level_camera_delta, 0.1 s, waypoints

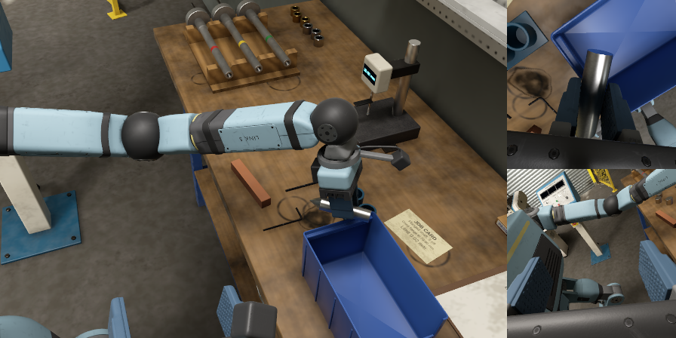R -77 402 215, -35 13 93, 90 31 30, 94. L 158 647 559, 19 96 -20, -39 -11 -92, 25. Camera 816, -1 70 71, 100 1 0

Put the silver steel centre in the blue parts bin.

R500500500 L506492469504525498475
